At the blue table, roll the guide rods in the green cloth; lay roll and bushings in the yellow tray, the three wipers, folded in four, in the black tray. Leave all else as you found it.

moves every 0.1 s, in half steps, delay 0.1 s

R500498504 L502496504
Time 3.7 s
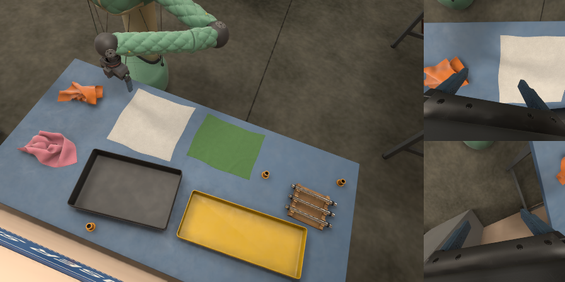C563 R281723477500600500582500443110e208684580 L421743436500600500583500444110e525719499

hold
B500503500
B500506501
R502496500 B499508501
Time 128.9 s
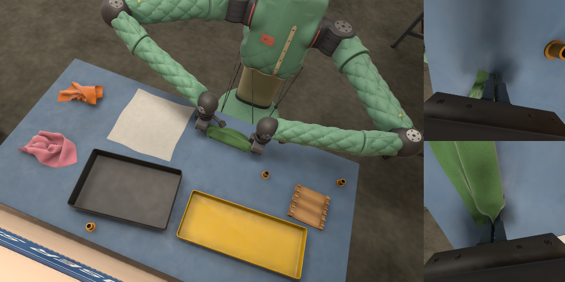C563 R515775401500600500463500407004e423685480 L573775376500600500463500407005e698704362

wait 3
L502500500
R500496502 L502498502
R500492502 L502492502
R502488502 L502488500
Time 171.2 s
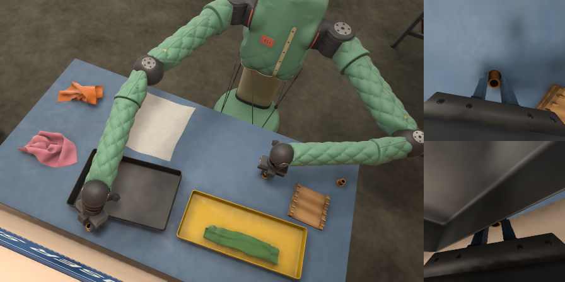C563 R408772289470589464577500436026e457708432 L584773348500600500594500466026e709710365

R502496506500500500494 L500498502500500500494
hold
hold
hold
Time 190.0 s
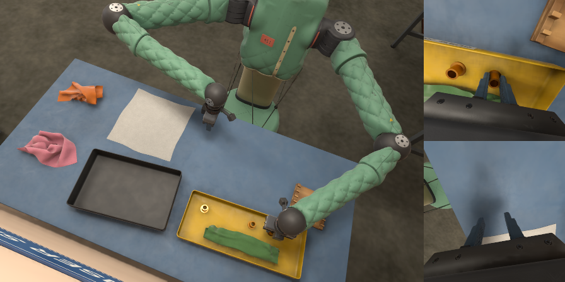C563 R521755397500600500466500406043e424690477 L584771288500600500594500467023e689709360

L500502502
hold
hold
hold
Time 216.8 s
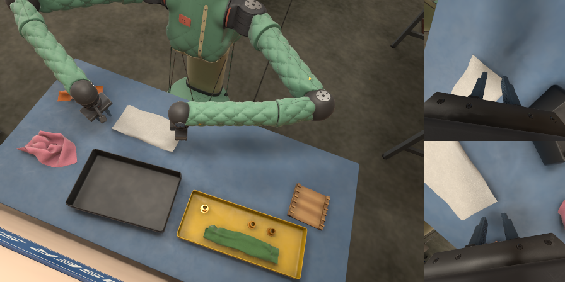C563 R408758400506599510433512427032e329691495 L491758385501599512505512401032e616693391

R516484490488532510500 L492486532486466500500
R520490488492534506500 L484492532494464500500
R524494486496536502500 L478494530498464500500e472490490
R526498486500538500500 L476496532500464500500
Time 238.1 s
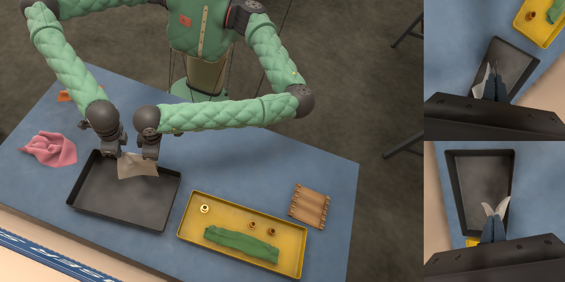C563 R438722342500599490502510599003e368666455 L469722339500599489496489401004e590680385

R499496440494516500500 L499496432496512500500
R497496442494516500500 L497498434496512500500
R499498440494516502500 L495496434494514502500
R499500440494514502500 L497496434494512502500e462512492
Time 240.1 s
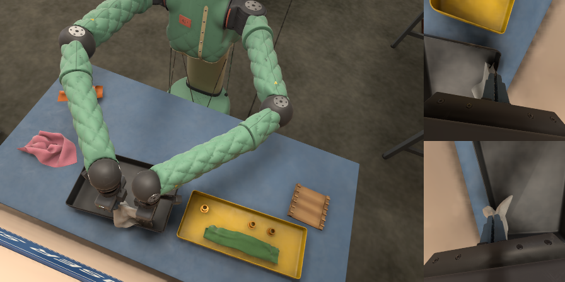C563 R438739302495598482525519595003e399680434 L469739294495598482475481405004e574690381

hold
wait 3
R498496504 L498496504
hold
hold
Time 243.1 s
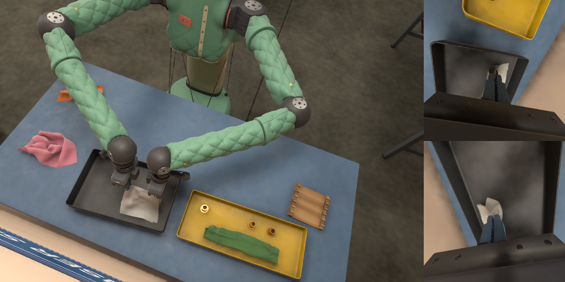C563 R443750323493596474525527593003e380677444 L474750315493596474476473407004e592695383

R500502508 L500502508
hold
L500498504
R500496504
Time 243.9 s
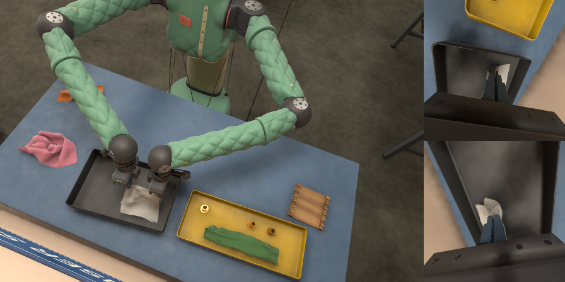C563 R444751324493596474525527593003e379677444 L474751316493596473476472407004e594695384

R502508516498500502500 L502508516498500500500
R504512522 L504512522
R506514526498498500500 L506514524498500502500
R506514526496498500500 L506514524498500502500
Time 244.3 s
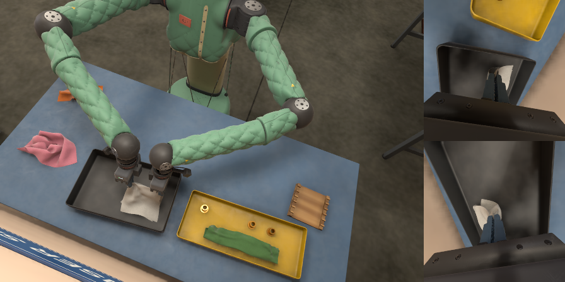C563 R444754327493596472524528593003e377677445 L475754319493596472476471407004e595697384

R506516524 L506514524
R506516524498500502500 L506514524498500500500
R504516524 L506516522e502512500
R504516524498500500500 L504518522498500500500e500508500
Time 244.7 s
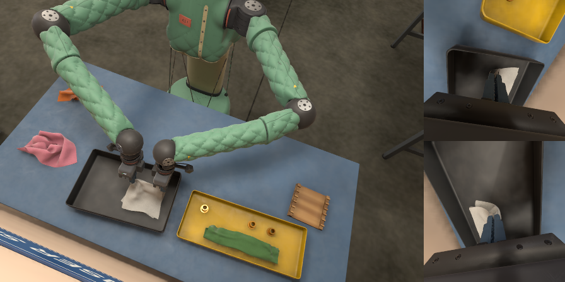C563 R446758332492595470523531592003e375677447 L476758324492595471476470408004e599699385

R504518522e500516496 L504518522
R504520520 L504520520
R504518518 L504520518
R504524520 L504524518
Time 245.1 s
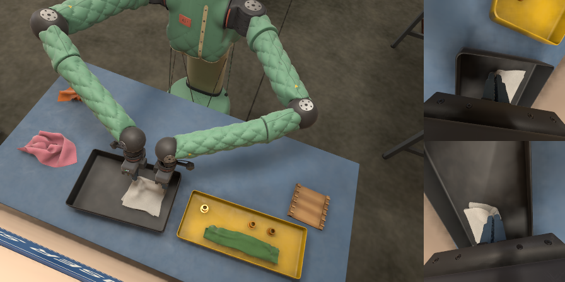C563 R447762336492595470524531592003e373678448 L477762328492595470476469408004e601699385

R504524518 L504522518
R502522516 L504520516
R502518516 L504516514
R502512514 L502512514
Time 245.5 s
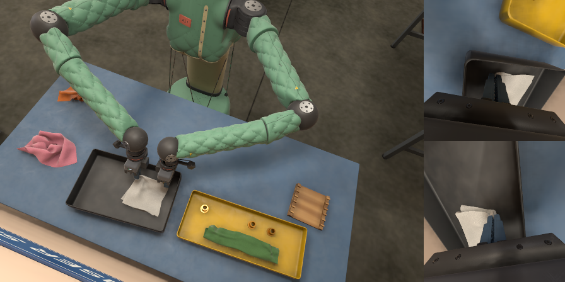C563 R447768339492595470524531592003e372680448 L478768331492595470476469408004e602702386

R502508510 L500508510
R500504506 L500504506
R498502504 L500500504
hold
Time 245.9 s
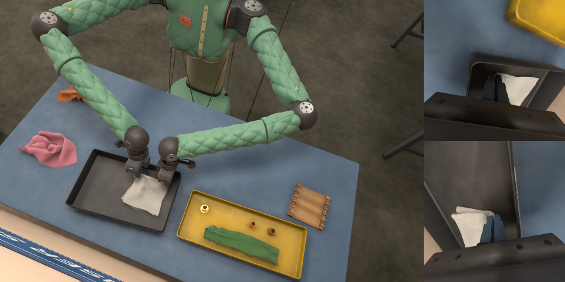C563 R448769340492595470524531592003e371681448 L478770332492595470476469408004e603703386

hold
hold
R500498502500500500517 L500498502500500500517
hold
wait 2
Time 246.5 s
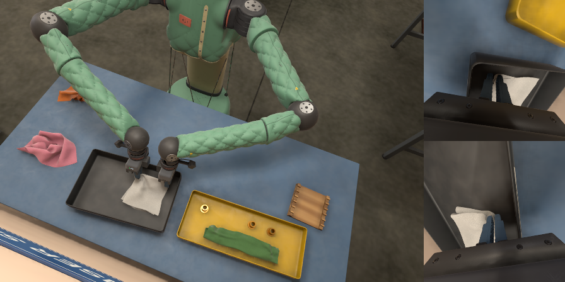C563 R448770340492595470524531592015e371681448 L479770332492595470476469408020e603703386

hold
hold
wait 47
R498492504 L498492504
R498488506 L500488504
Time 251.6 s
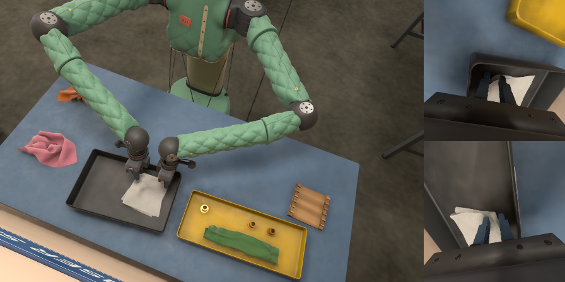C563 R448770340492595470524531592020e371681448 L479770332492595470476469408021e603703386

R500476510 L502480506
R500464514 L504470510
R498456516 L504464512
R494454518 L504462512
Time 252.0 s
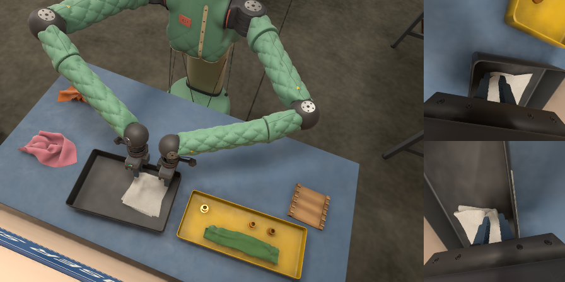C563 R448765342492595470524531592020e370679450 L479766333492595470476469408021e604702386

R488458518 L506464510
R484462520e492488510 L510464510
R478464522 L512466510
R476464524 L512466510
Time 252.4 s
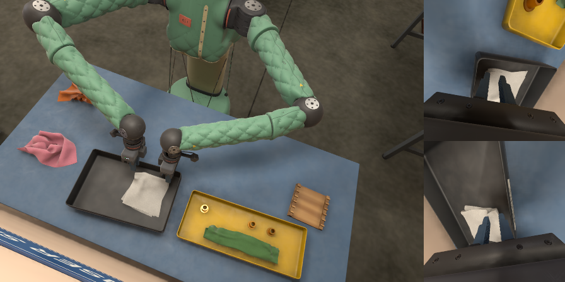C563 R445756346492595470524531592020e367674453 L481759335492595470476469408021e606699387

R476468524 L512466510
R474466522 L514464510e502486502
R476466522 L514466508
R476466524 L516466508
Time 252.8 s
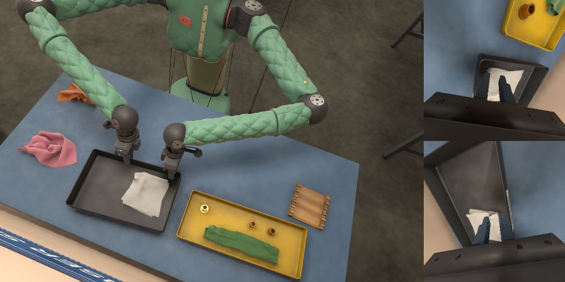C563 R440750350492595470524531592020e362670459 L484752337492595470476469408021e609696388

R476466524 L516466510
R476466524 L514466510
R478470520 L512470508
R482474516 L510476508
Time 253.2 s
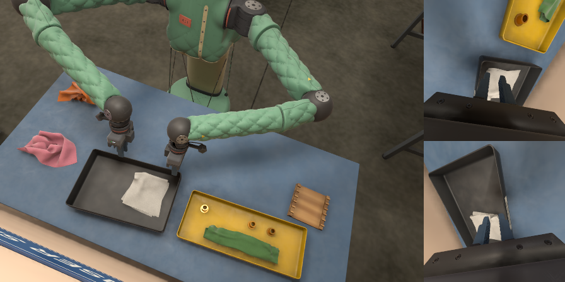C563 R435743354492595470524531592020e357667465 L487745338492595470476469408021e613693390

R488482514 L508482506
R490488510e502498498 L504486504
R494492506e504500494
Re506506490 L500494504
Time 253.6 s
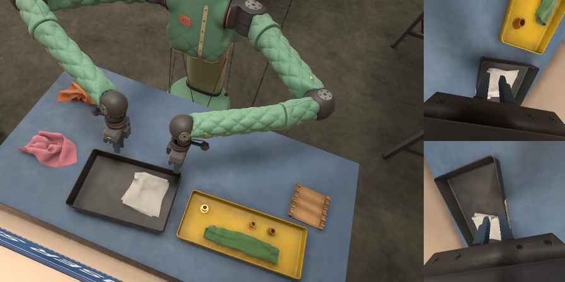C563 R432740356492595470524531592020e355665468 L489742339492595470476469408021e615692391

hold
hold
R500496504500500500509 L498496502500500500525
R496496508500496502500 L498496506500500502500
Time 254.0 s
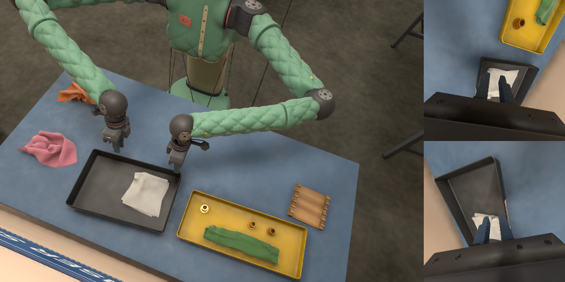C563 R432740356492595470524531592020e355665468 L489742339492595470476469408021e615692391

R490498514502488502500 L498496514502502504500
R482498524504480502500 L496496522504502506500
R474500532508472502500 L494494530506502510500
R468500538510466502500 L492494534508504512500
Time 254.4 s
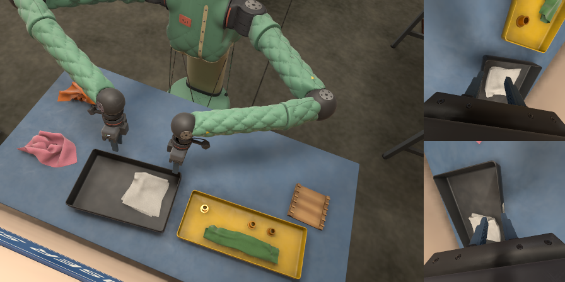C563 R430740360494596471513529595029e353665470 L488742342488595472477470407046e616692391

R468500538510464502500 L494494534510504512500
R468500538508466502500 L494496534508504512500
R470500538508466504500 L494494534508504512500e506512502
R470500538510466504500 L494494534508504512500e504508502
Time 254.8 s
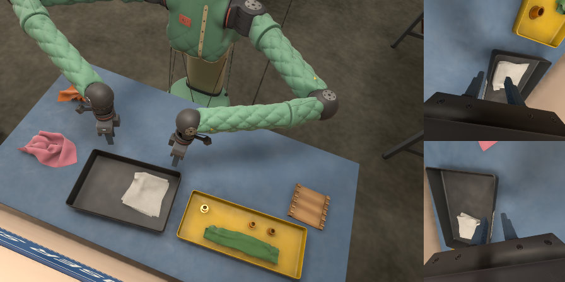C563 R423741367499597477487523597029e346668477 L487742349479595478476473407046e620695393

R470500538510466504500 L494492534508504512500
R470500538510466502500 L492494534510502512500
R468500538510466502500 L492494534510502512500
R468500538508466502500e484510520 L494494534508504512500
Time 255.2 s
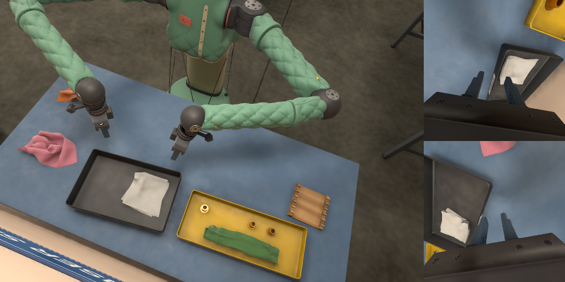C563 R416741375501599484462515591029e340670483 L485741356470594485477478405046e624696395

R468500538508466504500e486510518 L496494532508504510500
R467500540510466504500e486514516 L494494534508504512500
R470500538510466504500 L494494534508504512500
R468500538508466504500 L494494534508504512500
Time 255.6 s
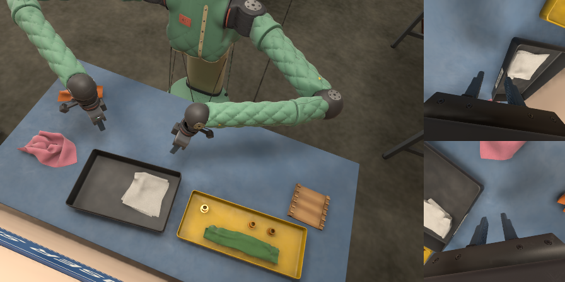C563 R409742382502600491440508579029e336672490 L484740362462592491476481405046e627699396

R468500538508468502500 L494494532508504512500
R461502540508466502500 L494492534510504512500
R461502542508464502500 L494492536510504512500
R457504543506466502500 L494494534508504512500
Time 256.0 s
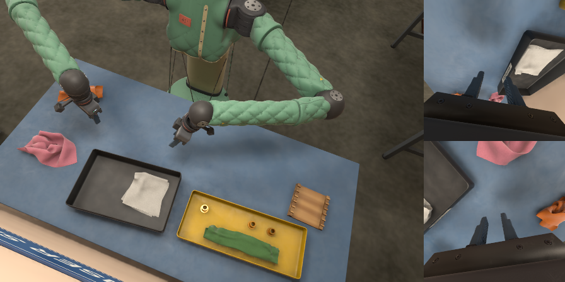C563 R402742390501600497422503562029e332674496 L483739369453589498475485404046e631702398

R453506543504466502500e482512534 L494494532508502512500
R447506545502464502500 L494492534508502512500
R445506547502464502500 L496492534508504512500
R445508547500466500500 L496492534508504512500e506512502
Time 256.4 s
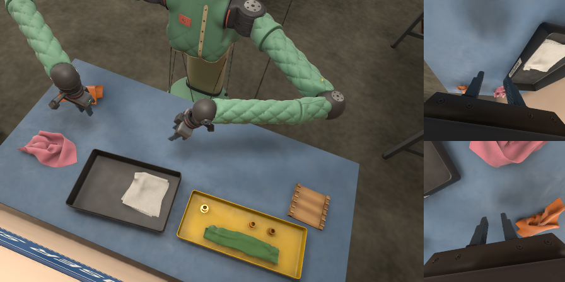C563 R391744399500600499408501539029e326676506 L481738376446584504474488404046e634705400

R445510549500466500500 L494494534508504512500e508514504
R443508549500464500500 L494492534510504512500e502516502
R443508547500464500500 L496492532510504512500e502518502
R445508547500466500500 L498494532508504512500e506516504
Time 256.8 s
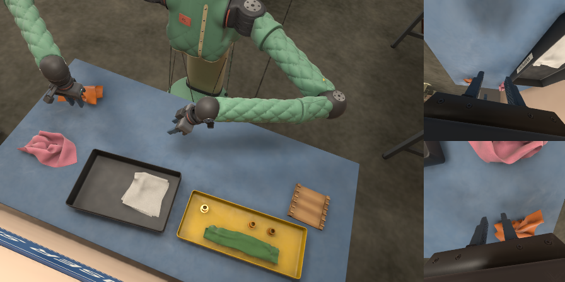C563 R379746409501600499401501514029e321680519 L480737383439578511472491404046e636707402

R445508549502466500500 L496494534508504512500
R445506547500466500500e487514548 L496490532508504512500
R445510547500464500500 L498494532508502512500
R443508549500464502500 L498492534508502512500
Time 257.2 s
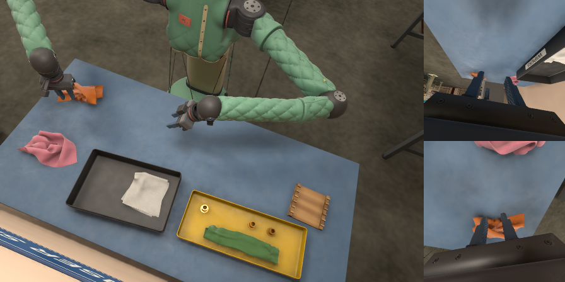C563 R367749419501600500401501488029e317685533 L479736389433572516470494405046e639709403

R445510549500464502500 L496494534510504512500
R445512547500464500500 L496492532508504512500
R447518545500466500500 L496494532508504512500
R460528535500474500500 L498492528508504510500
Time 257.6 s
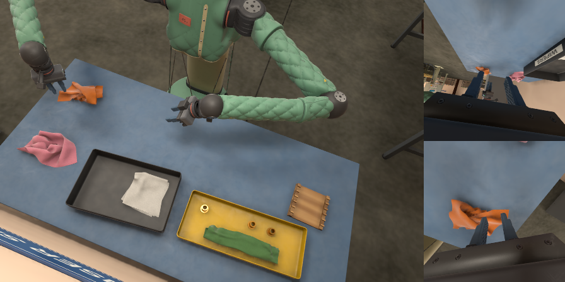C563 R355752429501600500408501462029e314690547 L478735396427565522469497405046e641712405

R472540526500482500500e498514518 L500494524508502510500
R488542514 L500494518506502508500
R498536506 L500496516504502506500
R502524500500500502500 L502498512502502504500
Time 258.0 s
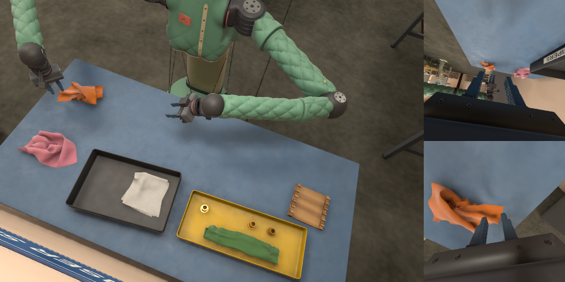C563 R349761433501600500412501452029e313694555 L477734401424559526467500406046e643715406

R502512500 L502496508
hold
R502498502500500500500
hold
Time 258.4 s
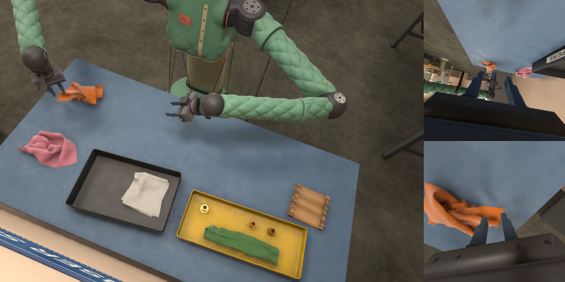C563 R349764433500600500413500452029e313695554 L476734402423558527467500406046e643716407

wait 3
R504496500 L504498500
R506496498 L506498500
R506496498 L506498500
hold
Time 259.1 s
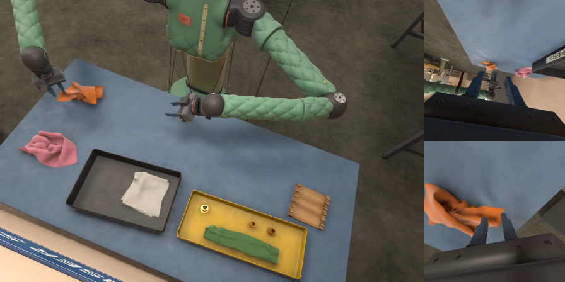C563 R350764433500600500413500452029e313695554 L477734402423558527467500406046e643716407

hold
R502500502
R502508502
R500518502
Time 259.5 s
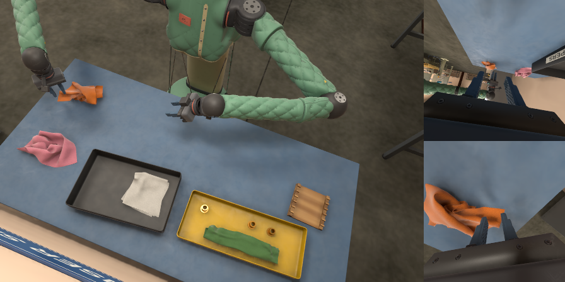C563 R350764433500600500413500452029e313695553 L477734402423558527467500406046e643716407

R500524502
R500526502
R502526502
R502522502
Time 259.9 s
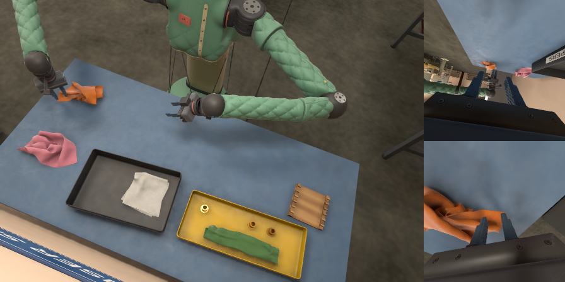C563 R349770433500600500412500452029e313696553 L477734401423558527467500406046e643716407

R502514502
R500508502
R502504502
hold
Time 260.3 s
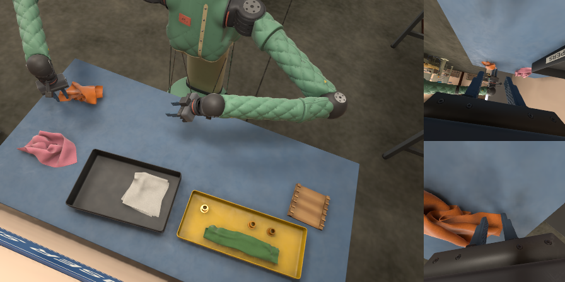C563 R349774433500600500412500452029e313698553 L477734402423558527467500406046e643716407

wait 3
R502498500
R502500500
R502502502
R502502502
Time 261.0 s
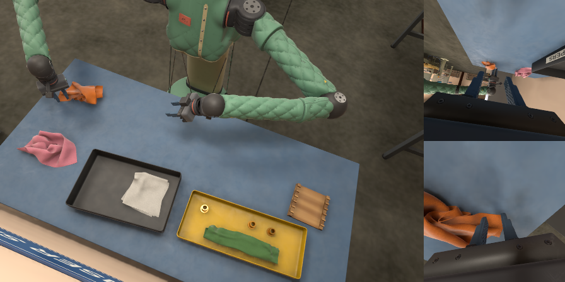C563 R349774433500600500413500452029e313698552 L477734402423558527467500406046e643716407

R502502502
R502504502
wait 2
R502504502500498500497
R502502502
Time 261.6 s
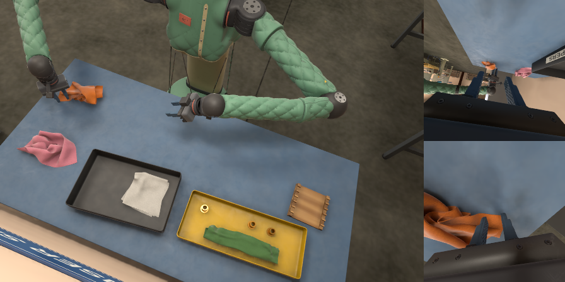C563 R349775433500600500412500452029e313698552 L477734402423558527467500406046e643716407

hold
R500502502500500500497
hold
R502502502500502500497
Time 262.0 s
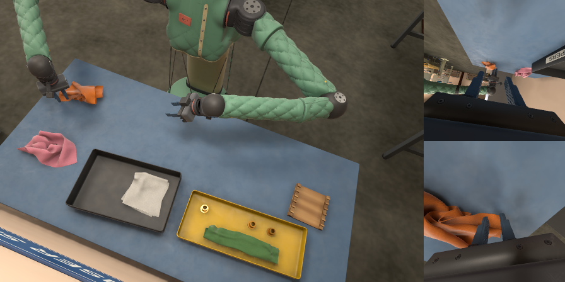C563 R349775433500600500413500451024e313698553 L477734401423558527467500406046e643716407

hold
R502502502500500502497
hold
R502502500500500500497
